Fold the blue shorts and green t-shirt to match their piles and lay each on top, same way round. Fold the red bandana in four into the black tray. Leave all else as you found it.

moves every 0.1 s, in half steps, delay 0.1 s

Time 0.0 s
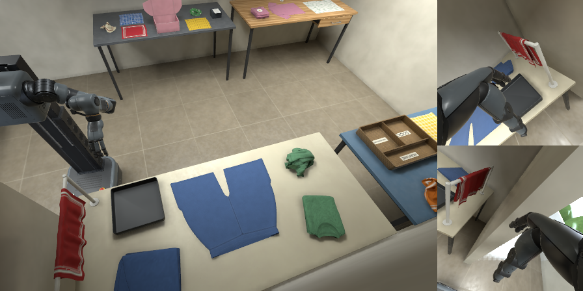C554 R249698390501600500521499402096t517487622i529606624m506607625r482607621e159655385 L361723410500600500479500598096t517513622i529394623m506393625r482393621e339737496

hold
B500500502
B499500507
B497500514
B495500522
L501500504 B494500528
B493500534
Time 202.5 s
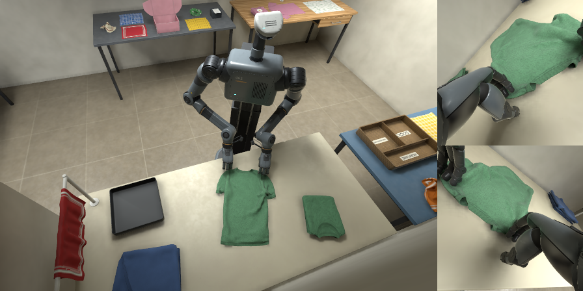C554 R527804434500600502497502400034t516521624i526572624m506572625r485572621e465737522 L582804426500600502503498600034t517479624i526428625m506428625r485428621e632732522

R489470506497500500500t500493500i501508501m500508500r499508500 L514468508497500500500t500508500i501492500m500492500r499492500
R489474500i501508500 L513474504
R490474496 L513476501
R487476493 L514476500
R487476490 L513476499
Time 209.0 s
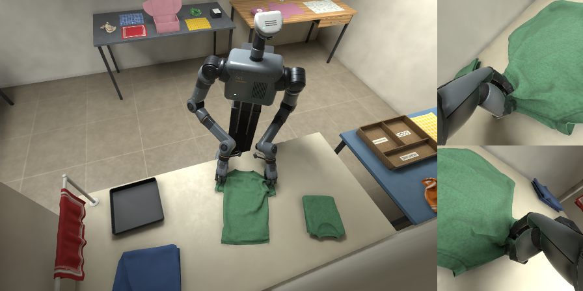C554 R518808410500600499471499404010t518537621i525562623m506566623r486564621e473742506 L590808407501600499477501597014t518465621i525436623m506433624r486436621e624740509

Rt499494502i500503501m500501501r500501500 Lt500505501i500497501m500500501r500500499
Rt499491502i501506501m500504501r500505500 Lt500507501i500495501m500497500r500495500
R499506501t499489502i501508501m500505501r499508500 Lt500508501i501493501m500496500r499492500
Rt500489502i501507502m500505502 L500506500t499508501
Rt500490502i500506502m500504502 Lt499507501i501493501m500496501
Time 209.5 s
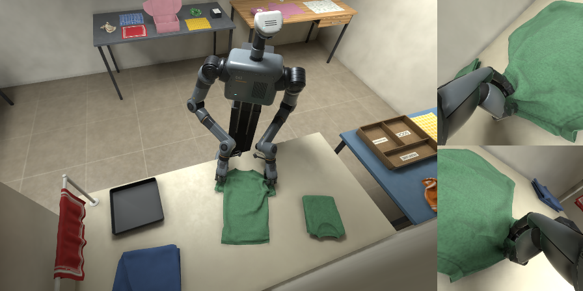C554 R518807410500600499472499404022t517529622i525568624m506568624r486568621e473742506 L590808407501600499477501597024t517473623i525434624m506431624r486432621e623740509

Rt500496501i500501501m500500501r500499500 Lt500502501i500498501m500501501r500501500
R500508500t500503500r501494500 Lt500495499i500500501m500501500r500505500
R500506500t500509498i500497499m500499499 L500506500t501487497i500505499m500503499
Rt501510498i500496499m500498499 Lt502480495i499508498m500504498r500504500
Rt501510498i500495499 L501506501t502481495i499510498m500505499
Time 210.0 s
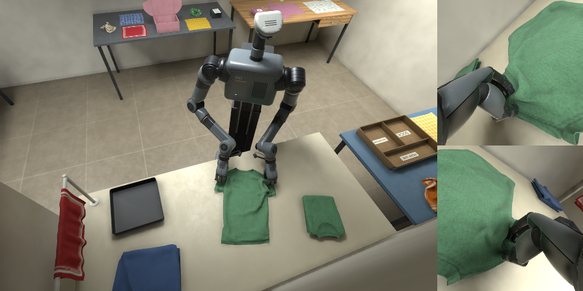C554 R518807410500600499471499404022t517530623i525568624m506568624r486565621e473742506 L590808407501600499477501597019t517469622i525434624m506432624r486434621e624740509

Rt502515496i499492498m500496499 L501504501t502479492i499512496m500507498
Rt502522491i499487496m500493498 Lt502480491i499513496m500508498r500502500
Rt503527487i499483494m500490497r500499500 L500504500m500507498r500503500
R500504500t502520490i499487496r500497500 L500506500t502485493m500505499r500504500
R500504500t502516493i499489497m500494499 Lt502488495i499511497r500504500
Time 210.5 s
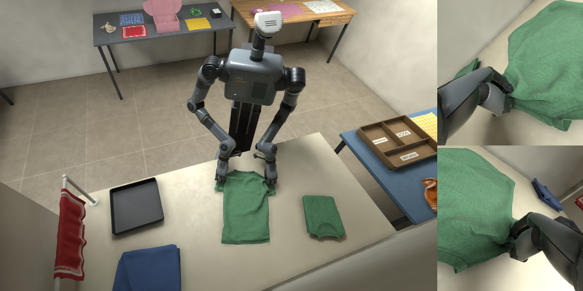C554 R518808410500600499471499404000t518545618i525561622m506562622r486564621e473742506 L590808407501600499477501597000t517455618i525439623m506439622r486437621e624740509

R500506500t502513494i499490497r500497500 Lt502491497i499509498m500503500r500503500
Rt501509497i499491498r500497500 Lt501495499i499507499m500502500r500502500
Rm500495499 Lr500502500
R500506500 Lt501492497i499508497m500503499r500502500
Rt502515493i499488496m500493498r500498500 Lt502488496i499510497m500505499r500502500
Rt503522489i499484494m500491497 Lt503480490i499515494m500507497
R500506500t504524487i499483493m500490497 Lt504476488i499518493m500508497
Rt504526486i499482492m500490496 L501506501t505473485i498520492m500509496r500501500
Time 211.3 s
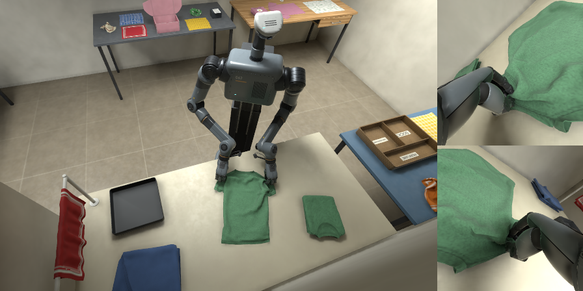C554 R518807410500600499471499404000t518545620i525560624m506561624r486558621e473742507 L590808407500600499477501597000t517455620i525440624m506440623r487443621e624740509

Rt504526485i498481492m500489496r500499500
Rt504527485i498480492 L500506500t505473485i498521491m500510496r500502500
Lt505473484m500511496
R500504500r500499500 Lt505472484i498522491
Rt504527484i498479491m500488495 Lr500501500
Rr500499500 Lm500511495r500501500
Li498522490
Lr500501500
Lm500511495
R499504499 L500504500
R497492497499500501500 L500492500500500500500
R497476494499498501500 L501476499
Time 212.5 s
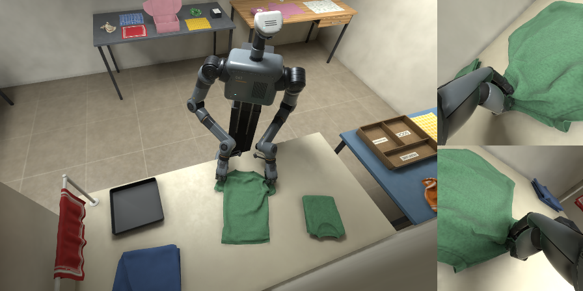C554 R518807410500600499472499404000t518546620i525561624m506560624r487556621e473742507 L590807407500600499477501597000t516455620i525441624m506441624r487446621e624740510

R496458490497498503500i498478491 L500458497497502500500t506471484
R496448487494496503500 L501446496493504499500
R496446482493496501500 L501444487493504499500i498523490
R497446477493496501500t505528484m500488495r500499500 L501446482493504499500t506471483m500512495r500501500
R498448470493496501500e489496480 L501448473493504499500
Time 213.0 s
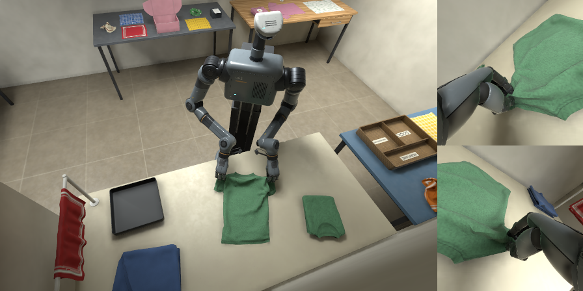C554 R517794407498600494474494404000t518546620i525561624m506560624r487556621e471741506 L590795405501600495479505598000t516455620i525440625m506441624r487446621e625739511

R498450467493496501500e490496476 L501448467493504499500
R498450467492496503500e493496476 L501450465491504497500i498524489
R498448467492496503500i498477490 L501450465491504497500r500501500
R498450465493496501500 L500450463492504500500e511506469
R498452465493496501500 L500452463492504500500m500512494
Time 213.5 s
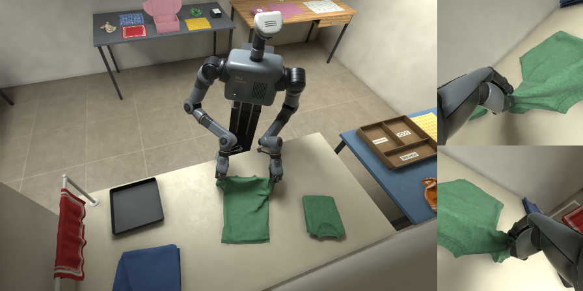C554 R517780397497599487478486403000t518546620i525561625m506560624r487555621e468740499 L590780395502599487483513598000t516455620i525440625m506441625r487447621e627741504

R498452465492498503500 L503452463491504497500
R498452467492498503500 L501450465490504499500
R498450467490496501500 L501452467492504500500
R500452466490496501500 L500452466490504499500
R498452465490496501500e493490470 L500452466490502499500
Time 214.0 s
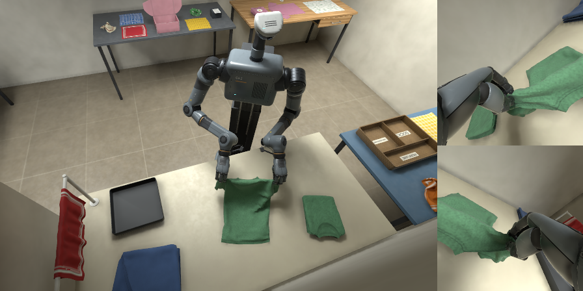C554 R516766387495598479482478404000t518546620i525561625m506560624r487555621e468738492 L591767385502598479487521597000t516455620i525440625m506441625r487447621e628743496

R498452465490496501500 L500452466490502499500
R498454465490498501500 L498452465490504499500
R498452465490498501500 L500452463490504499500
R498452465490496501500 L501454465490502499500
R500454463490496501500 L500454463490502499500
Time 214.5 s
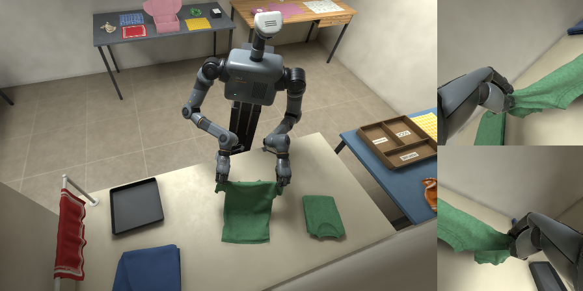C554 R516753377495595470485469406000t518546620i525561625m506560625r487555621e468736484 L590753375503595470490530595000t516455620i525440625m506441625r487447621e628744486

R498456462490498501500 L500454463490504499500e507498459
R497456460490498501500 L501456462490504499500
R498456462490496501500e496484467 L501456462489504500500t506471483
R498456462490496501500e494482469 L498456462490504501500
R497454460490496501500 L498456462490502499500
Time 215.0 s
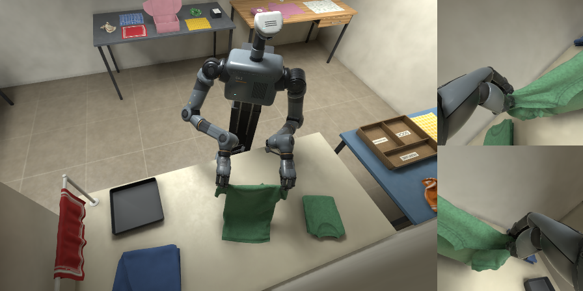C554 R515740366494592461489461409000t518546620i525561625m506560625r487555621e467732475 L590741364502592461494539592000t516454620i525440625m506441625r487447621e628743475

R497456460489496500500 L500456460490502499500
R498456462489498500500 L500456460489504500500
R500454460490498501500m500487494 L500454460489504500500
R498454459490496501500 L500454460492504500500
R498454459490496499500 L501454459492502500500
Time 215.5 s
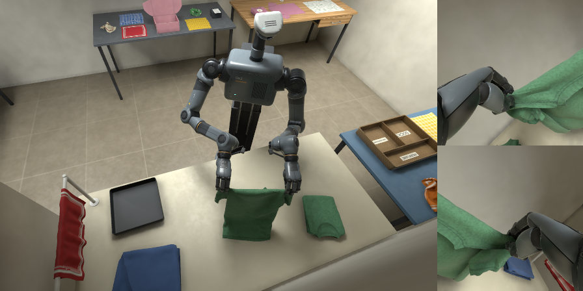C554 R515728354495588452492452413000t518546620i525561625m506560625r487555621e468728466 L590728352501588453497547588000t516454620i525440625m506441625r487447621e628741463

R498454459490496499500 L500456458489502500500
R497454458490496501500 L498456459489504500500
R497456458490498501500e500474469 L500456458489504500500
R500458458489498500500 L500458458489504500500
R498462456489496500500 L498462456489502500500
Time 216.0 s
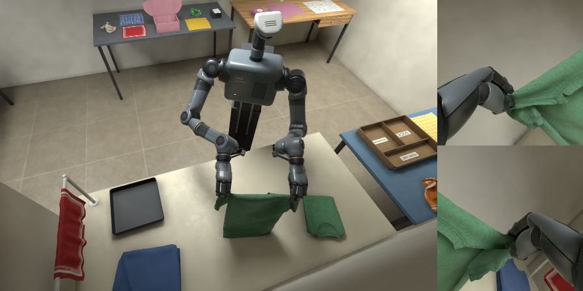C554 R514715342496583445495445417000t518546620i525562625m506560625r487555621e469721458 L590716340500583445499555583000t516454620i525440625m506441625r487447621e627737452

R497464455490496501500 L500464455489502500500
R495468453490498501500 L500468455490504499500e504480465
R498472453489498500500 L498472453490504499500e503480466
R500476452487498499500 L498476451487502501500e493484470
R498480451486498500500 L500480449487502501500
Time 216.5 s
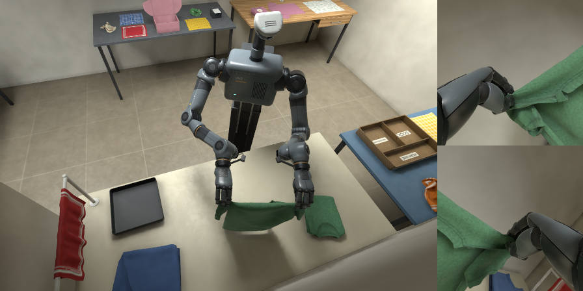C554 R514706329497577437497437423000t518547620i525562625m506560625r487555621e473716450 L590707327499578437502563578000t516454620i525440625m506441625r487447621e626732442

R498484448486498500500 L498484448486500500500
R497484443484500502500 L498484445484500502500
R497486443484500502500 L497488443484500502500
R498488445484500499500 L498490445486500500500
R500492455487500499500 L498492456489500500500
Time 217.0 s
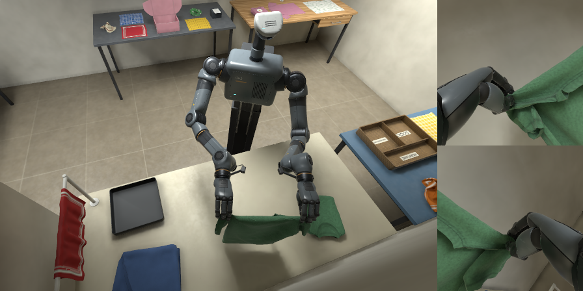C554 R513702313497569427498427432000t518547620i525562625m506560625r487555621e481711443 L589702311498569428501572569000t516454620i525440625m506441625r487447621e620728435

R500496469492500500500r500499500 L498494470492500500500
R499496487 L499498487494500500500
hold
hold
hold
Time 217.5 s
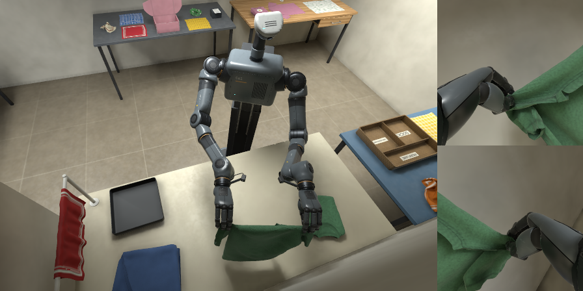C554 R513701307498565424498424435000t518547620i525562625m506560625r487554621e485709441 L589701305498565424502576565000t516454620i525440625m506441625r487447621e618727433

R500500500
hold
hold
hold
hold
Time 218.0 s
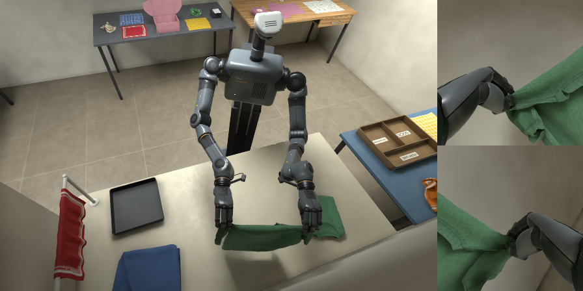C554 R513701307498565424498424435000t518547620i525562625m506560625r487554621e485709441 L589701305498565424501576565000t516454620i525440625m506441625r487447621e618727433

hold
hold
hold
hold
hold
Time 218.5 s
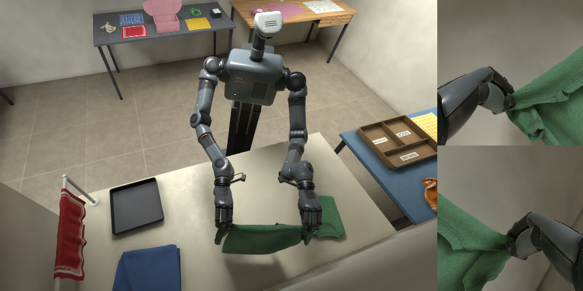C554 R513701307498565424498424435000t518547620i525562625m506560625r487554621e485709441 L589701305498565424501576565000t516454620i525440625m506441625r487447621e618727433

hold
hold
hold
hold
hold
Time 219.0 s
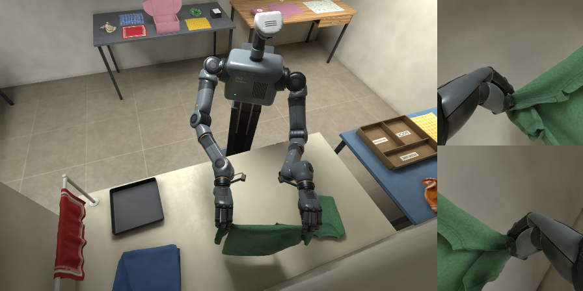C554 R513701307498565424498424435000t518547620i525562625m506560625r487554621e485709441 L589701305498565424501576565000t516454620i525440625m506441625r487447621e618727433

hold
hold
hold
hold
hold
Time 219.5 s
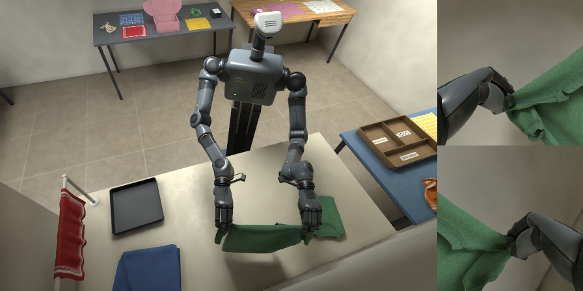C554 R513701307498565424498424435000t518547620i525562625m506560625r487554621e485709441 L589701305498565424501576565000t516454620i525440625m506441625r487447621e618727433

hold
hold
hold
hold
hold
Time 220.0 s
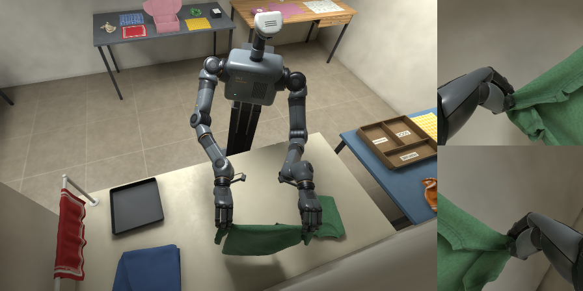C554 R513701307498565424498424435000t518547620i525562625m506560625r487554621e485709441 L589701305498565424501576565000t516454620i525440625m506441625r487447621e618727433

hold
hold
hold
hold
hold
R500498508501494504500e477496503 L500498508501506496500
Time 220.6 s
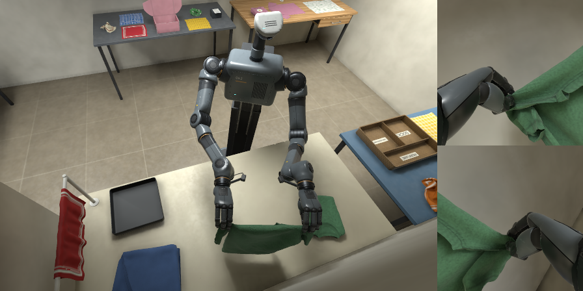C554 R513701307498565424498424435000t518547620i525562625m506560625r487554621e485709441 L589701305498565424501576565000t516454620i525440625m506441625r487447621e618727433

R500498517504486510500 L502496518503514491500
R500498525506480514500 L502496527504522487500
R500498531506474517500 L502496533506526483500
R500498534507472518500 L502496533506528480500
R502496533510472518500 L500498531507528482500
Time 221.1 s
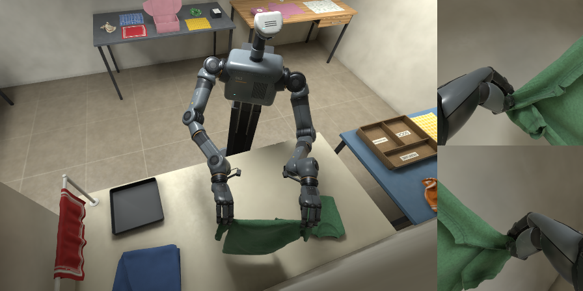C554 R514700313502568426518427434000t518547620i525562625m506560625r487554621e469705444 L589700311493568427522573565000t516454620i525440625m506441625r487447621e635722435

R502498530510472518500 L500498531507528482500
R500500528510470518500 L500496531508530480500
R499498527510470518500 L500496528508530480500
R499496527509472517500 L502496527507530482500
R499498527510472515500 L502498527508530483500
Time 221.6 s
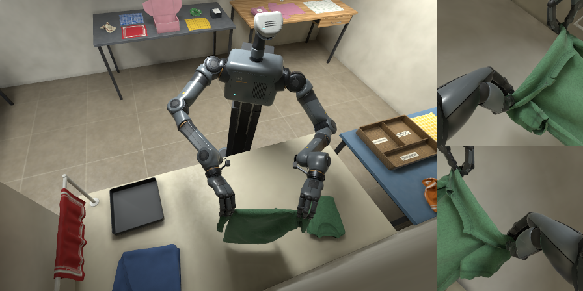C554 R515700321509574434548439438000t518547620i525562625m506560625r487554621e454685446 L588700319487574434552562560000t516454620i525441625m506441625r487447621e655705436

R500498525511472514500 L502498524511528486500
R497496520511476511500 L502496518510524490500
R499498516510480507500 L502496516508520491500e523434500
R500500514510482507500 L501496513506518491500
R496498513509484508500 L503496514507518490500
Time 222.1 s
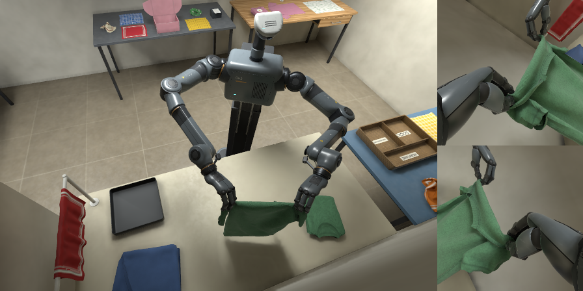C554 R516700327515581443568450447000t518547620i525562625m506560624r487554621e456653445 L588699325483581444571550550000t516454620i525441625m506441625r487447621e663687437

R490490513507484510500 L504498516510520490500
R492492517509478511500 L502496516510524490500
R494496517513474513500e554460491 L499496518510528487500
R499500518514472514500e541484487 L497494520511530486500
R500502520514470514500e531498486 L496496518511530486500
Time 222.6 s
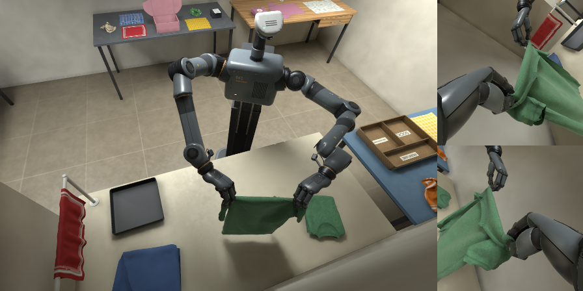C554 R515698331517586453583461460000t518547620i525562625m506560624r487554621e470636443 L589699330480587455585538536000t516454620i525441625m506441625r487447621e662681434

R502502518513470513500e525508483 L497496517511530486500
R502502518513470513500e524516481 L500496517511530486500
R503502517514472514500e520524480 L499496516511528486500
R501502513511478511500e515526482 L500498511508522489500
R500504508507484507500e511522486 L499498507507516493500
